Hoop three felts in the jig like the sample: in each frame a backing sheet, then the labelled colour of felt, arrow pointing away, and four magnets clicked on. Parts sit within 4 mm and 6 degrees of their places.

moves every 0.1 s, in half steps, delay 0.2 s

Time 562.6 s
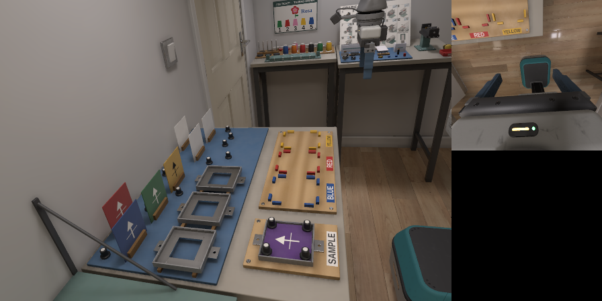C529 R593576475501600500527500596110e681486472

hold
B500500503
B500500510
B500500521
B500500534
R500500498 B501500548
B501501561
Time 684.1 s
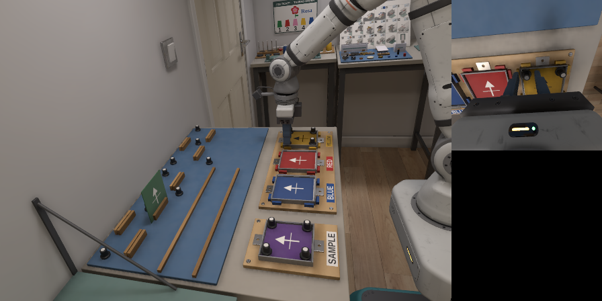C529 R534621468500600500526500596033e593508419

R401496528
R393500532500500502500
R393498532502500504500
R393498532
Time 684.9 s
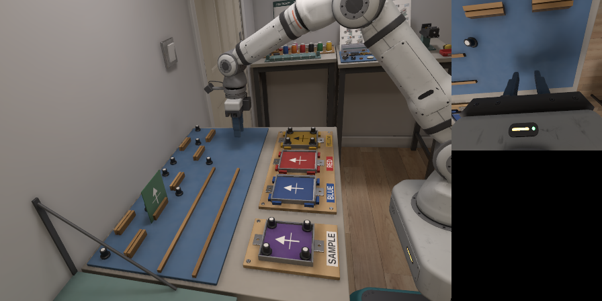C529 R494617480497600500526500596033e570522431

R399502532
R407504528
R422504523502500504500
R438504519
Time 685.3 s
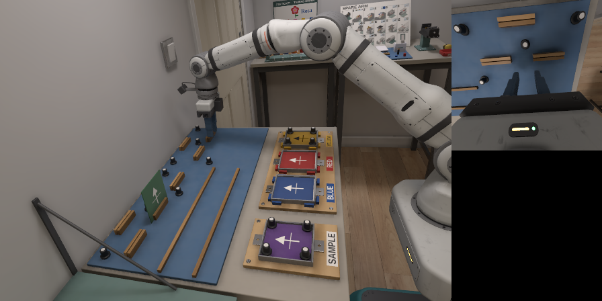C529 R469617488496600501526500596033e550544439

R462502513
R482502506
hold
hold
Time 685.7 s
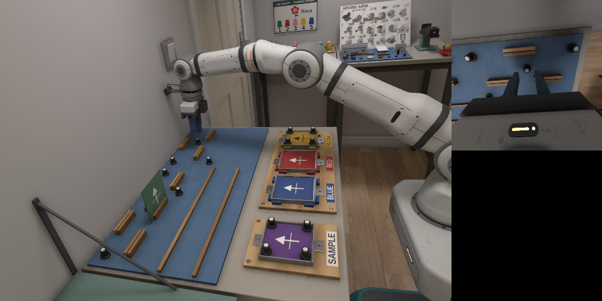C529 R460618491495600502526500596033e543555442

hold
hold
R500514502
R500530502
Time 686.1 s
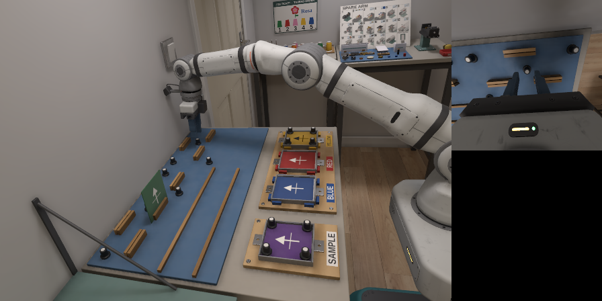C529 R459618491494600502526500596033e543556442

R500534502
R500524502
R500514500
hold
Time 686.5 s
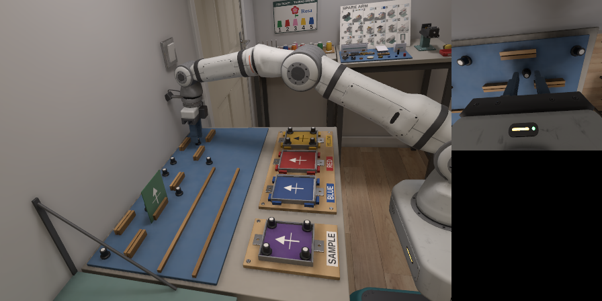C529 R459624491494600502526500596033e543557443

hold
hold
R500498500500500500468
hold
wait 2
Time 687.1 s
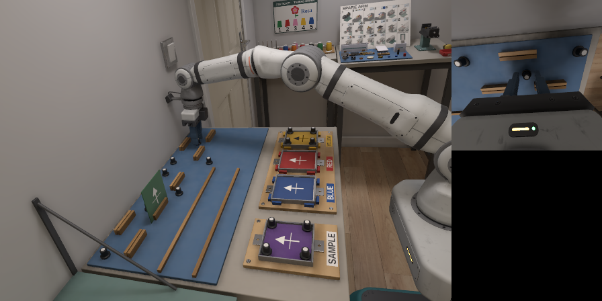C529 R459625491494600502526500596032e542558443

hold
hold
hold
hold
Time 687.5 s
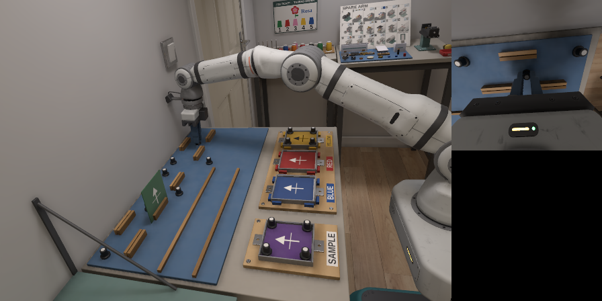C529 R459625491494600502526500596014e542558443

R504486500
R510460496
R530450487
R561462471
R587480460
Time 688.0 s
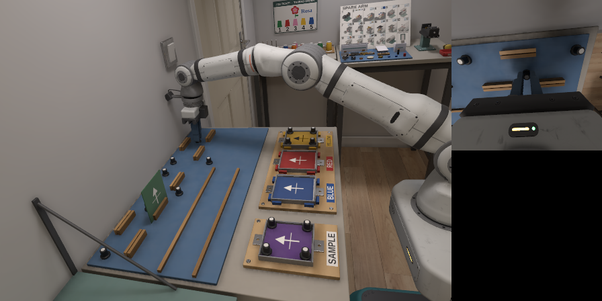C529 R460621491494600502526500596013e543555442

R599492454
R603498452
R603502452
R603500452
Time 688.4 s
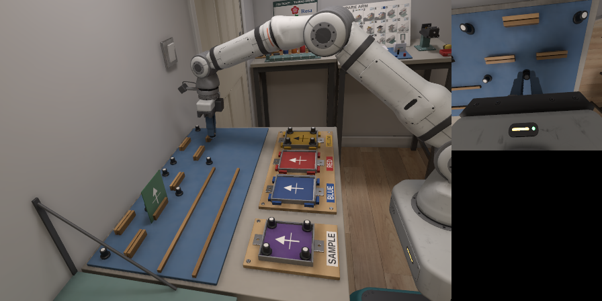C529 R476616483493600502526500596013e557533435

R603500452
R601500450
R601502450
R603502452
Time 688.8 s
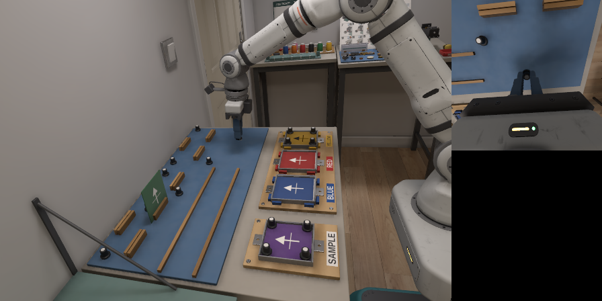C529 R499616472494600502526500596013e574518426

R603500454
R601500454
R599500452
R595500454
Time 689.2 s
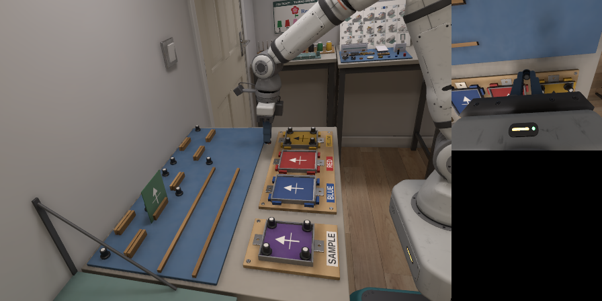C529 R521616462494600502526500596013e591508416

R587500460
R571504467
R550512477
R530514487
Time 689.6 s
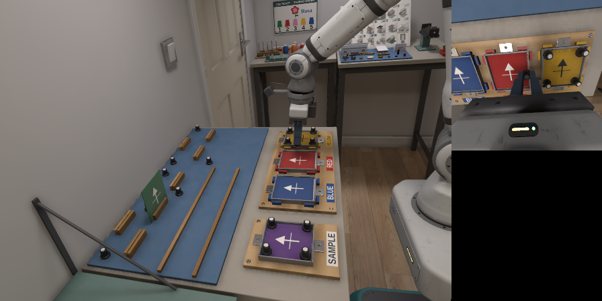C529 R541616452494600502526500596013e607503406

hold
R502502498
hold
hold
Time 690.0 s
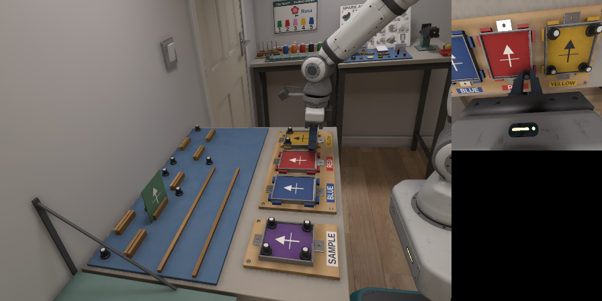C529 R549618448494600502526500596013e612502403

hold
R498508500
R498516500
R498520500
R500516500
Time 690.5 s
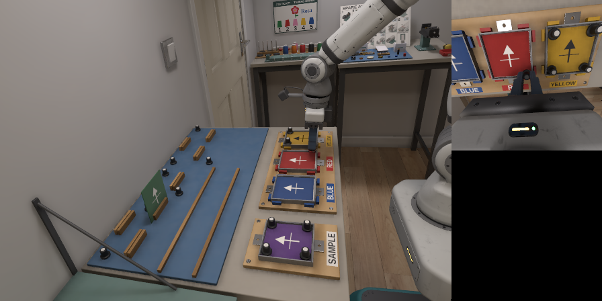C529 R549619448494600502526500596013e611502404

R500508500
R500506500
hold
hold
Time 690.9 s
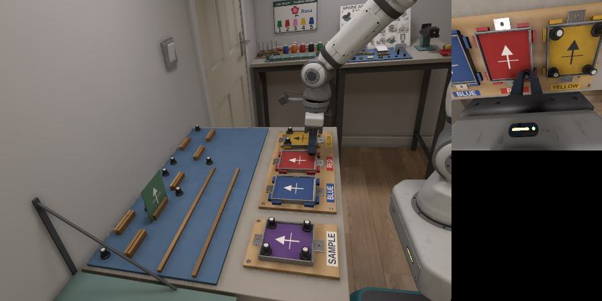C529 R549622448494600502526500596013e609503405

R500506500500500500519
hold
hold
hold
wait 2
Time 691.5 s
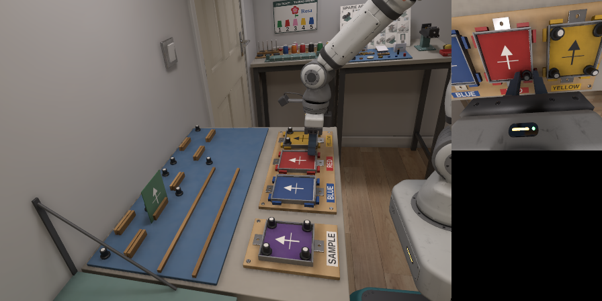C529 R549623448494600502526500596033e609503405

R494486500
R484466502
R462462507500500498500
R430478515498500498500
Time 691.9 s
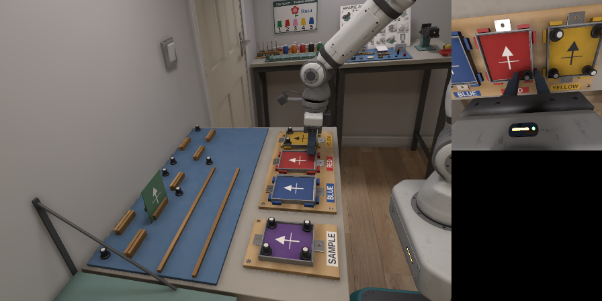C529 R548621448494600502526500596032e609503405

R404496520498500498500
R394500522498500498500
R394500520500500498500
R394500520500500498500
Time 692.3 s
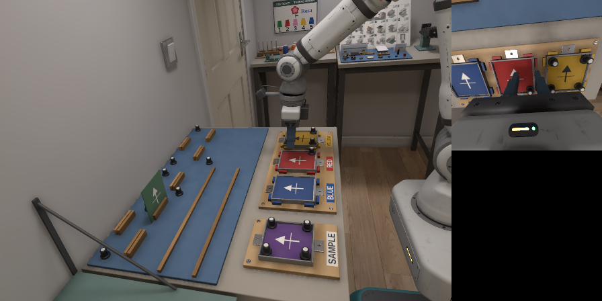C529 R532617452496600501527500596032e601504409

R394500522500500498500
R394500522498500498500
R400502520498500498500
R410504516
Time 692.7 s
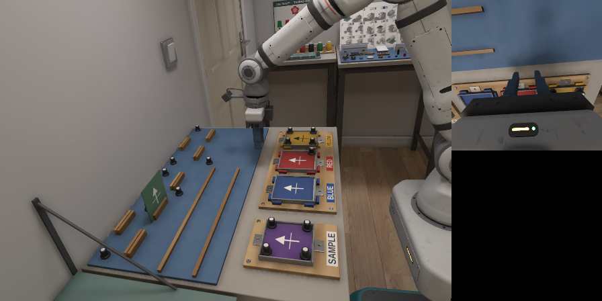C529 R508617457499600500526500596032e583511417

R426506515500500500500
R442506511
R460504509
R482502504
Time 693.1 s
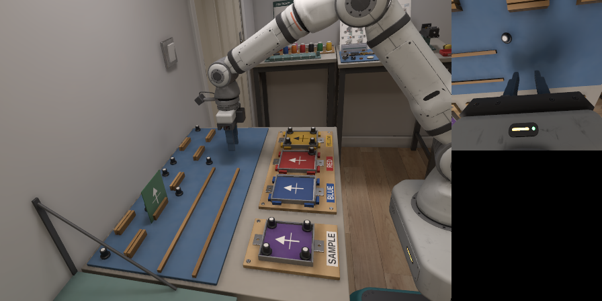C529 R490618460500600500527500596032e568520422

hold
hold
hold
hold
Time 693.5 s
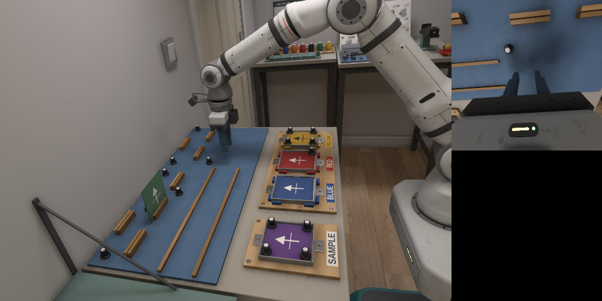C529 R486618461500600500527500596032e564523424

R480496494
R460494485
R448496481
R448496481
R454502485
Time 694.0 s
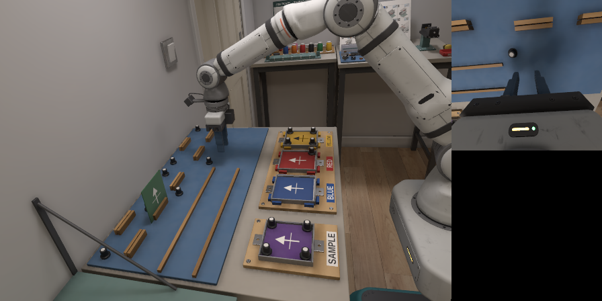C529 R480618459500600500527500596032e560526423

R464506487500500500500
R480504494
hold
hold
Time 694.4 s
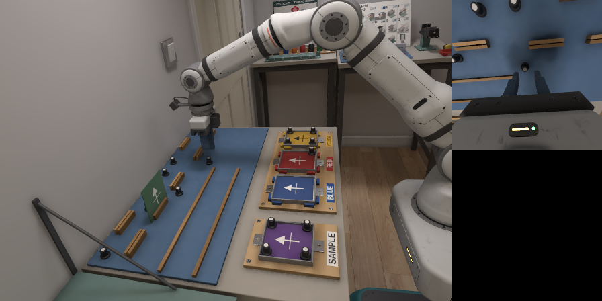C529 R471618456500600500527500596032e554531423

hold
hold
R500516500
R498530498
R498534498
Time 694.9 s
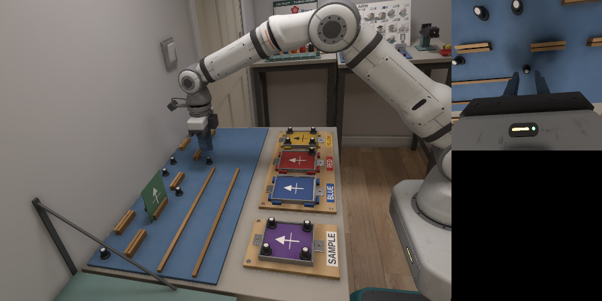C529 R471618456500600500527500596032e554531423

R500526500
R502514500
hold
R500500500
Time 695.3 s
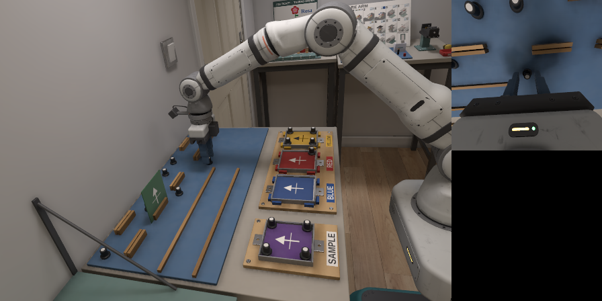C529 R471625456500600500527500596032e552533424

hold
R500500500500500500468
hold
hold
hold
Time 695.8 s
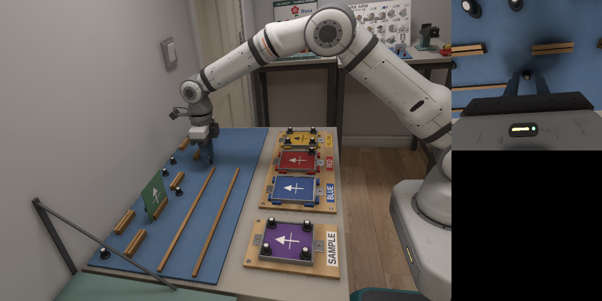C529 R471625456500600500527500596028e552533424

hold
hold
R500494500
R504474498
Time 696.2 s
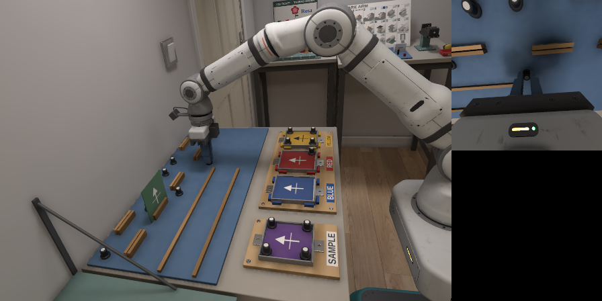C529 R471625456500600500527500596014e552533424

R512454496
R540456487
R568470477
R587486470
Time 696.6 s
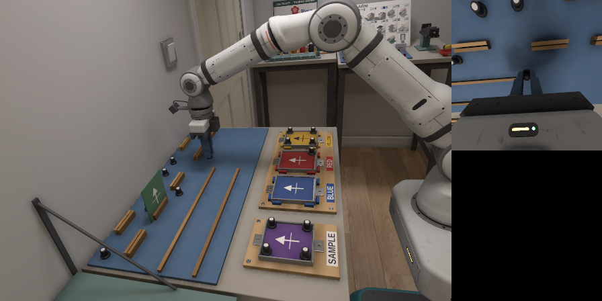C529 R475618454500600500527500596014e557528422

R595496468
R597500468
R597498468
R597500466
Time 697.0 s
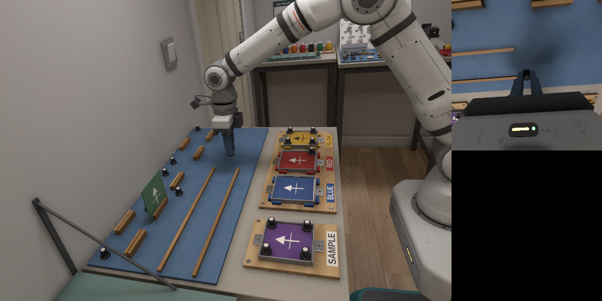C529 R492616448499600500527500596014e568519418

R597500466
R597500468
R595500468
R595500468
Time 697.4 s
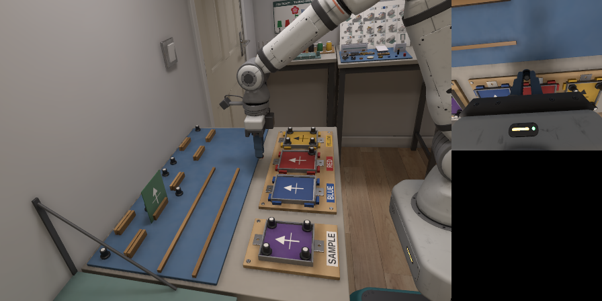C529 R513616441499600500527500596014e585509411

R593500468
R585500471
R570500475
R552508481
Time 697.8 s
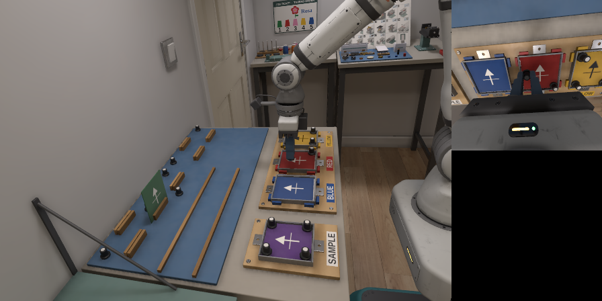C529 R535616433499600500527500596014e605503403

R536514487
R518512494
hold
hold
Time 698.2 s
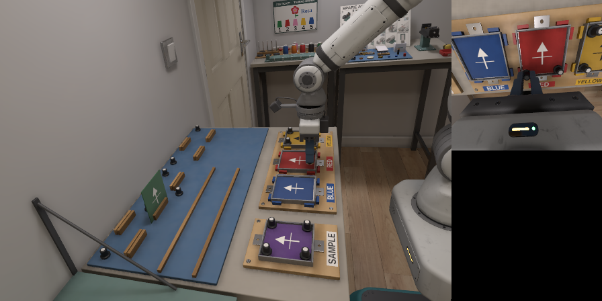C529 R544618430500600500527500596014e611502401

hold
hold
R500508500
R500516502
R500520502
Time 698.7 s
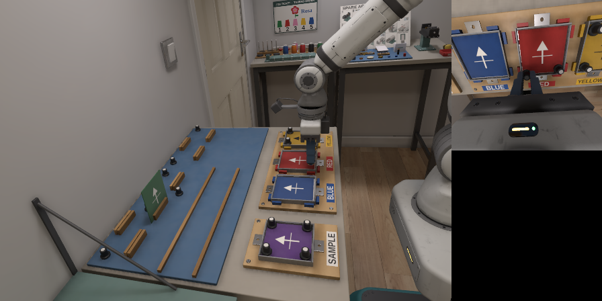C529 R544619430500600500527500596014e611502401

R500516500
R500508500
hold
hold
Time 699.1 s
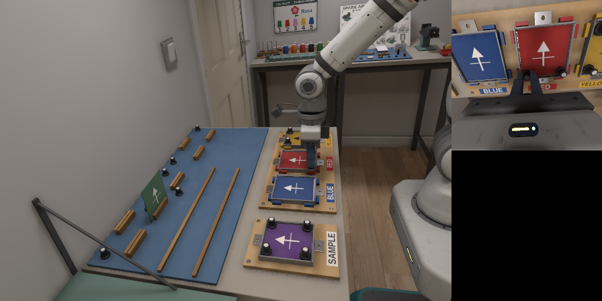C529 R544622430500600500527500596014e609503402

R500502500500500500519
hold
hold
hold
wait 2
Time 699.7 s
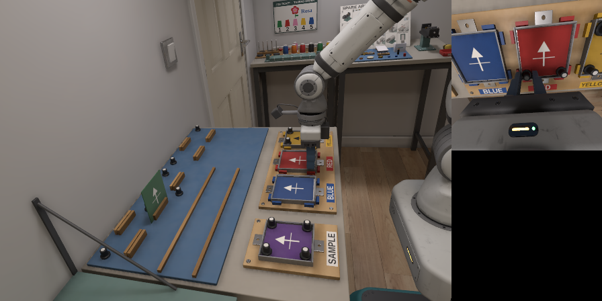C529 R544623430500600500527500596032e609503402

R496486504
R488466512500500502500
R473462530502500504500
R451478551502500506500
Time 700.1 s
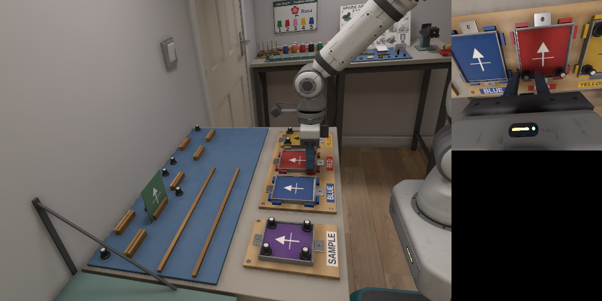C529 R543620431500600500526500596033e609503402

R433496569502500508500
R427500577502500508500
R427500577504500510500
R425500579504500510500
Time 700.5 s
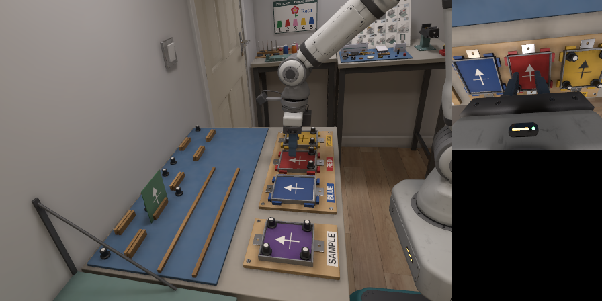C529 R532617443495600501527501596033e604503405

R423500579504500510500
R423500579504500510500
R425498579504500510500
R425498579504500510500
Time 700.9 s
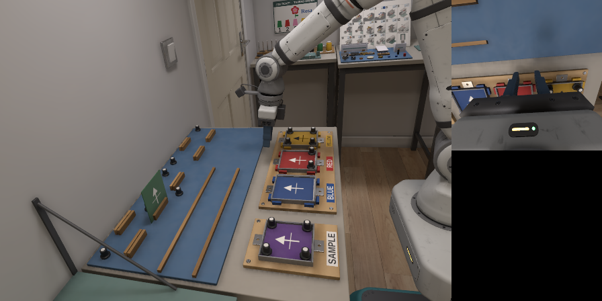C529 R513617462487599503526501596033e588509417

R425500579504500510500
R425500577504500510500
R425500577504500512500
R425498579504500512500
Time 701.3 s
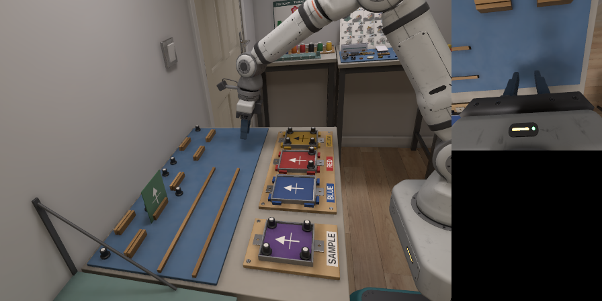C529 R499617477482598505526500596033e579515425

R425498579504500510500
R425500579504500510500
R425502577504500510500
R425502577504500510500
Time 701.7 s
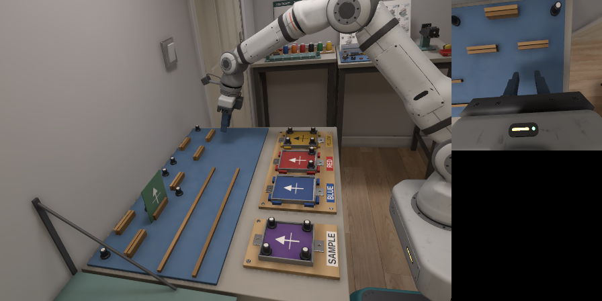C529 R481617497473596507526500596033e566529438

R429502573502500508500
R437504565502500506500
R447504553502500506500
R457502541
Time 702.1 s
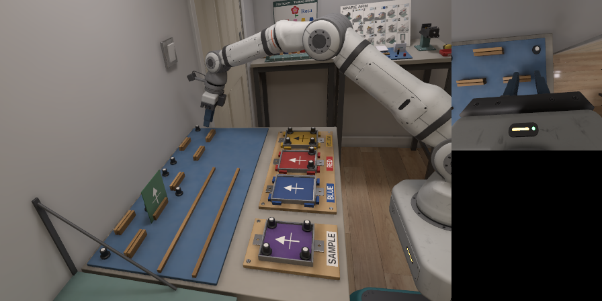C529 R467617511469595508526500597033e558541447

R472502528502502504500
R488502512
hold
R500496500
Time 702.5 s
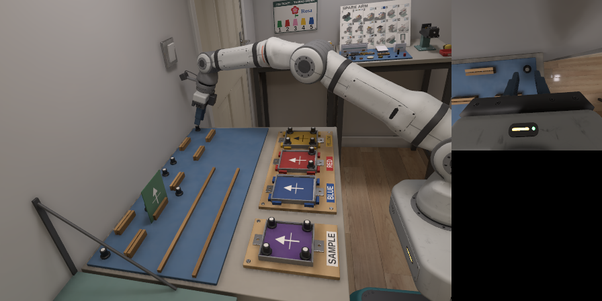C529 R459619519466594509527500596033e551557454

hold
hold
hold
R496514502
R492528504
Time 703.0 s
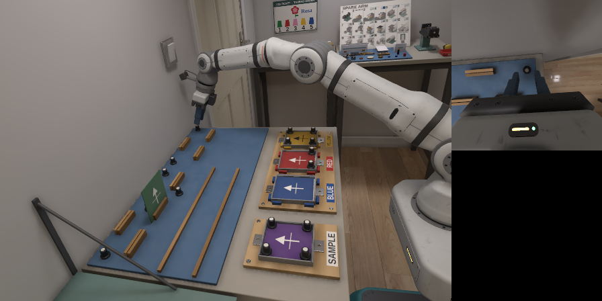C529 R459618519466594509527500596033e551557454

R490532504
R492524502
R496512500
R498504500
